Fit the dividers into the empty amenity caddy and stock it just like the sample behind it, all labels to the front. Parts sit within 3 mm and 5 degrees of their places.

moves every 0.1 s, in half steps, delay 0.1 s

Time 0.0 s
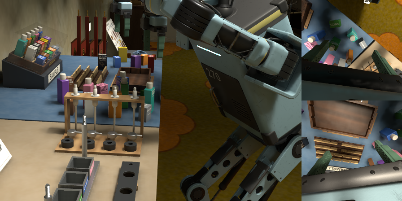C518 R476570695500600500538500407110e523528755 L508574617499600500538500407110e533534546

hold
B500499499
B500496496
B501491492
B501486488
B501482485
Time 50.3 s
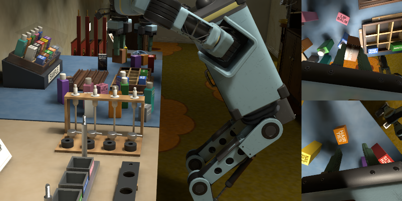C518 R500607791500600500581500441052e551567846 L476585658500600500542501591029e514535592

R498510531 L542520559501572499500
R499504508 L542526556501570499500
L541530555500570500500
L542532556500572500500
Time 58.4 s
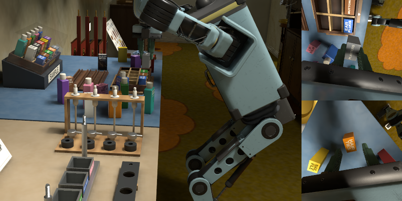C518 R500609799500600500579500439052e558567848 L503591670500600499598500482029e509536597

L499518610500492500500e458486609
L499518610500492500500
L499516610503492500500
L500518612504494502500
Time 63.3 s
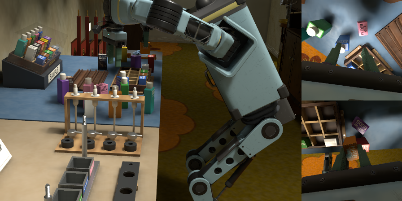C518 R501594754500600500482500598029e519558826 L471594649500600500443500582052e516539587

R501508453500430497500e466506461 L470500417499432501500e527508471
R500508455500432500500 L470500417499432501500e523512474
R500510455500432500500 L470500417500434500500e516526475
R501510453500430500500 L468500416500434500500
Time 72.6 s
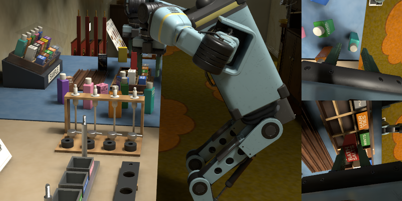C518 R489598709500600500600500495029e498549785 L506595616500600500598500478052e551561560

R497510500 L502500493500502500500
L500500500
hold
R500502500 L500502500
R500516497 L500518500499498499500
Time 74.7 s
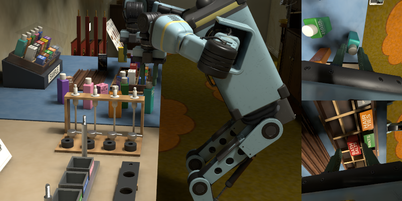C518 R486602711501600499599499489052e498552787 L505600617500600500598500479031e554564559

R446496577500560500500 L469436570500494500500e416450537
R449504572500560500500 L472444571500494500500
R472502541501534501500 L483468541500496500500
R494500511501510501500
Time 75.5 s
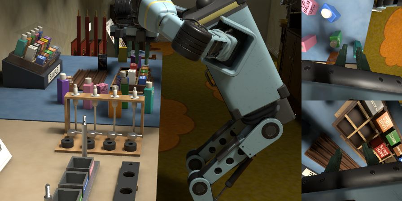C518 R475601727500600499586499449052e502552799 L499587631500600500599500483023e536553568

R489500518500508500500 L507506486
R474500537500518500500 L515514468
R460502557500538500500 L520524450
R450504571500556500500 L525528438500498500500
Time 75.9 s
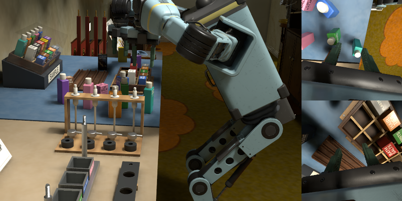C518 R472601731500600499583499444052e503552801 L500589628500600500599500483052e539555566

R444504576500564500500 L525526443
R443504577501568501500e517498528 L520520459
R443504580501568501500e516494524 L509510476
R446502577500564503500
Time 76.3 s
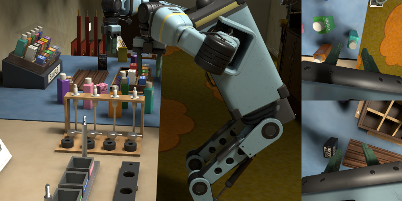C518 R461602747501600500548500412052e506553809 L505594616500600500599500484052e552561560

R453502565500548503500 L500500500
R464504550500528500500
R480502529500514500500
hold
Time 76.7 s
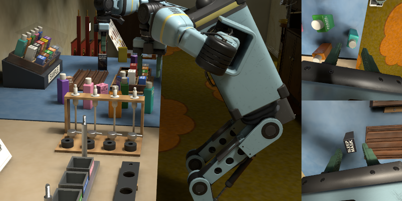C518 R450603763500600499512499401052e508554812 L506595615500600500599500484052e553562560

hold
hold
hold
hold
L500518500500504500500
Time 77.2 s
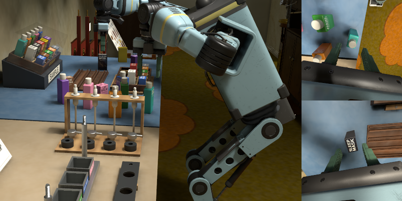C518 R450603763500600500511500401052e509554812 L506595615500600500599500484052e553562560

L501538499500506500500
L501556499
L500564500
L500554500
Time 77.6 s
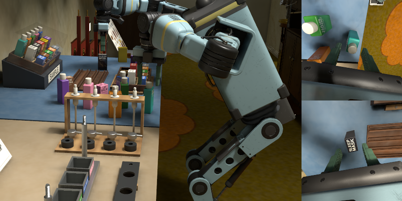C518 R450603763500600500511500401052e509554812 L506604615500600500598500481052e555564559

L500538500
L500520500
hold
hold
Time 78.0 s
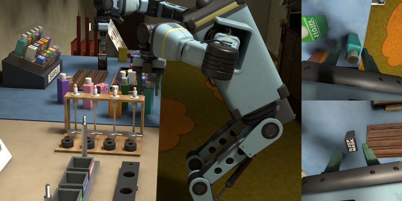C518 R450603763500600500511500401052e509554812 L506611615500600500598500481052e557566559

L500498500500502500471
hold
L500500500500500500500
hold
L500498500
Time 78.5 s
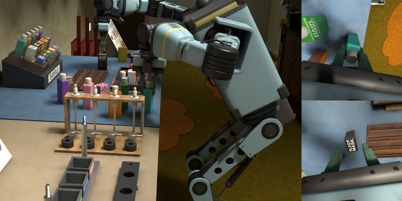C518 R450603763500600500511500401052e509554812 L506611615500600500598500481030e557566559

L500480500
L498456504
L492440521500498500504
L483430539e446464518
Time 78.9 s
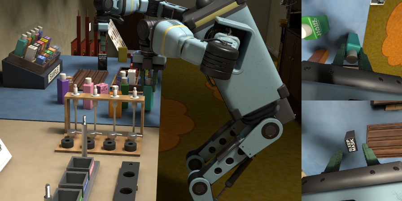C518 R450603763500600500511500401052e509554812 L506606616500600500598500481030e556565559

R499500501 L474430558500496500500
L469434570500494500500
L467440574500494500500
L467440574500494500500
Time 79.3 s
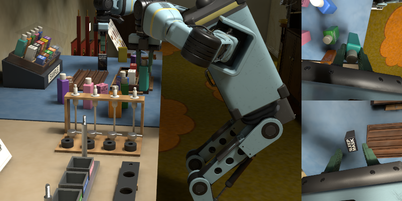C518 R450603763500600500511500401052e509554812 L500591627500600500599500484030e540556565

L467440577500494500500
L467444580500494500500e431448567
L464464586500494500500e435454571
L460484591501494501500e437466574
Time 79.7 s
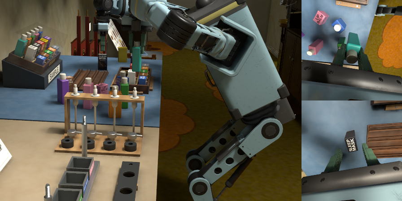C518 R450603763500600500511500401052e508554812 L493578644500600500599500489030e523545578

L459502592501494501500e439480576
L459512592500494500500e443486577
L459524590500494500500e448492578
L462536584501496501500e454504572
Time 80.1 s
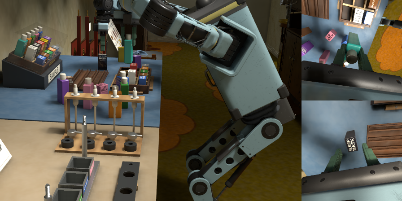C518 R450603763500600500511500401052e509554812 L484577664501600499600499493030e509539595

L470558566501496501500e464518553
L480574544e472528535
L490572519e484530512
L498558504
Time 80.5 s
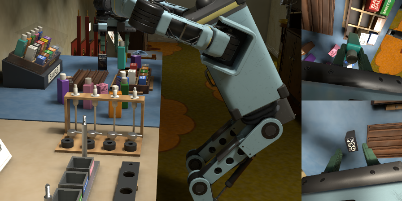C518 R450603763500600500511500401052e509554812 L477587678501600499600499496030e501542608

L501532499
L501510499
hold
hold
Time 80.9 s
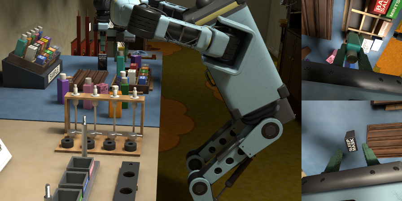C518 R450603763500600500511500401052e509554812 L476597680500600500600500496030e499546607

L499518499499500501500
L499536499
L500542500500500503500
L500538500
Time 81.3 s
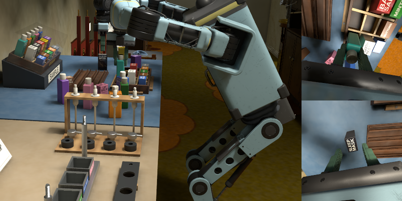C518 R450603763500600500511500401052e509554812 L476601680500600499600500496030e499548607

L501530499
L500524500500498500510
L500514500500498500506
hold
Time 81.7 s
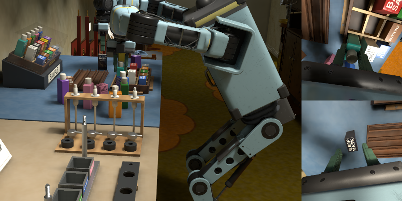C518 R450603763500600500511500401052e509554812 L476609680499600499600501497037e498552607

hold
L500496500
L500476500
L500454500
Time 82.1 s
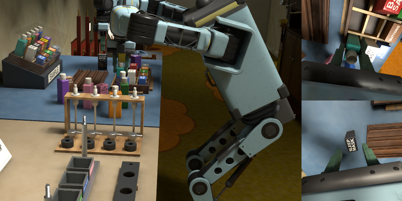C518 R450603763500600500511500401052e509554812 L476608680499600499600501497036e498552607

L500444500
L500444497500500500517e508470501
L503454473e517476480
L506464447499498499500e527486455
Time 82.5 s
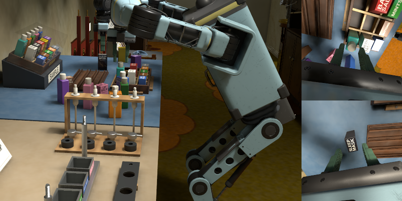C518 R450603763500600500511500401052e509554812 L476597679498600499600502497036e500546607

L507482424501496499500e535502437
L510498411501494499500e544508426
L511504407500492500500e549516425
L510504409499492499500e549518432
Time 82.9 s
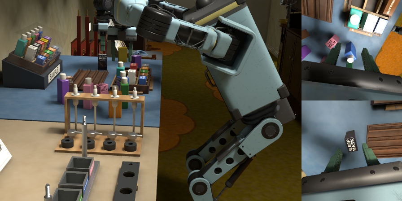C518 R450603763500600500511500401052e509554812 L478593664499600500600501500053e508546594

L510504409499494499500e554520434
L510502409500494500500e559518437
L510504409501494499500e562518443
L510504411500494497500
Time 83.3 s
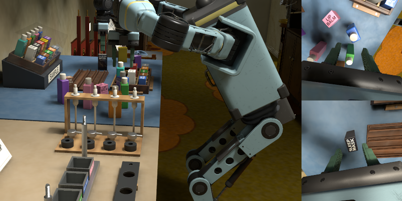C518 R450603763500600500511500401052e509554812 L481594641499600500600501506053e520550579

L507502430499496499500
L506502449
L503502473
hold
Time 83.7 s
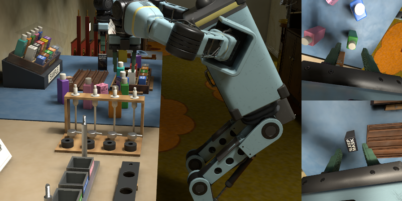C518 R450603763500600500511500401052e509554812 L483594627500600500600500508053e531554570

hold
hold
L501518499500494500500
L503538497500490500500
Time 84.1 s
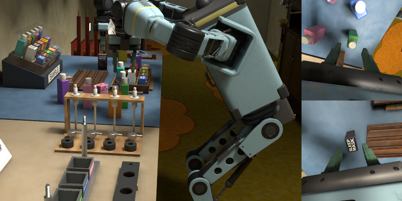C518 R450603763500600500511500401052e509554812 L483595627500600500600500509053e531554570

L501556499
L500562500500498500500
L500554500
L500538500
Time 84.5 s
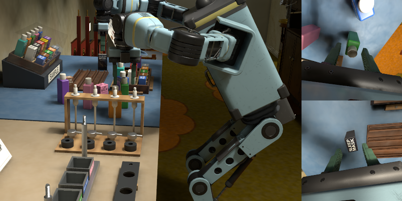C518 R450603763500600500511500401052e508554812 L483607627501600500599500513053e532559568

L500520500
hold
hold
L500500500500500500470
hold
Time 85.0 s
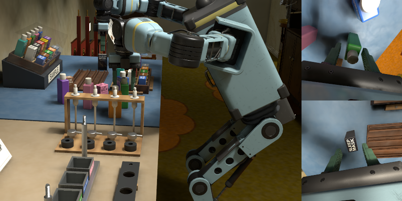C518 R450603763500600500511500401052e508554812 L483611626500600500599500513053e532560568

hold
hold
L500496500
L500478500e501484501
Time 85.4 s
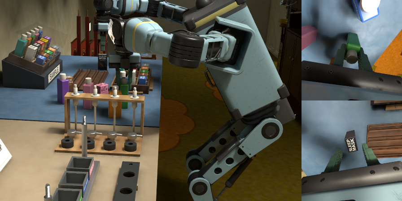C518 R450603763500600500511500401052e508554812 L483611626500600500599500513030e532560568

L501454501
L499430511500500500504
L497414521500502500500
L497402532500504500500
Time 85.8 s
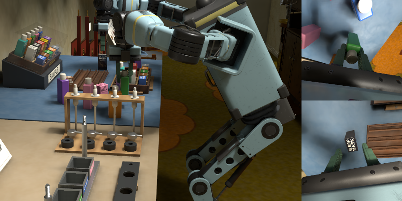C518 R450603763500600500511500401052e509554812 L484604627500600500599500513029e532556569

L499402541500504500500
L498412555500504500500e462450542
L496430571500506500500e457448551
L493456589500506500500e450456561
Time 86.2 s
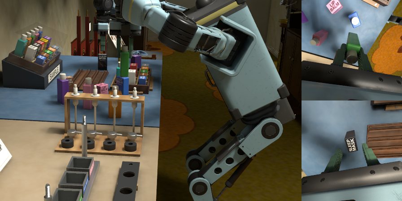C518 R450603763500600500511500401052e508554812 L483581636500600500599500510030e524547576

L494482602500506500500e445464570
L495492609500506500500
L493494610500506500500
L493496610501506501500
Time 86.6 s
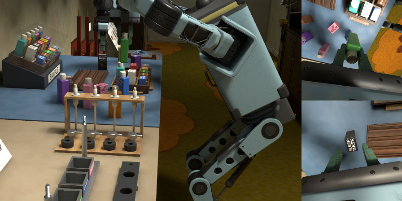C518 R450603763500600500511500401052e508554812 L481574658500600500600500505030e512538591

L495500609501506501500e461476588
L495500609500506500500
L493504607500506500500
L495524603501506501500
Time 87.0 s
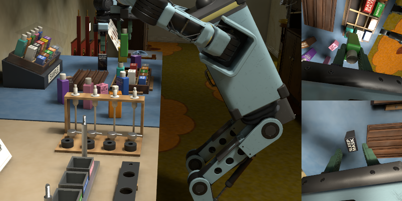C518 R450603763500600500511500401052e508554812 L479574682500600499600500501030e503534611

L494546593501506501500
L495570576
L495582555e480532544
L497580532e486532520
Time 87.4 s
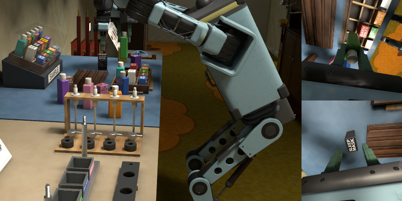C518 R450603763500600500511500401052e508554812 L478583703500600499600500497030e496537630

L499562514e490528509
L501536504501502499500e494518500
L500510500
L500502500500500500500
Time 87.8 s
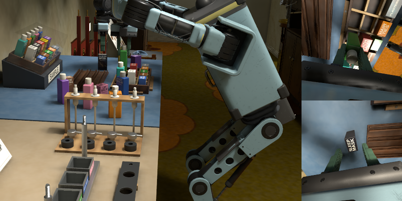C518 R450603763500600500511500401052e508554812 L478597708500600500600500496030e494543633

L500500500
R500504500 L500502500
R500514500 L499516499
R500526500 L497532500499498501500
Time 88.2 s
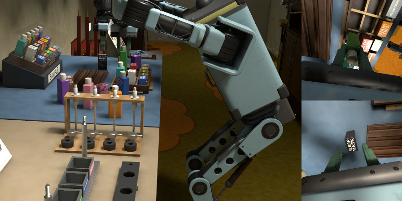C518 R450603763500600500511500401052e509554812 L478597708500600500600500496030e493543633

R500538500 L497540500
R501544501501498499500 L500538500
R500538500 L501532499
R500526500500500500471 L500526500501500501510
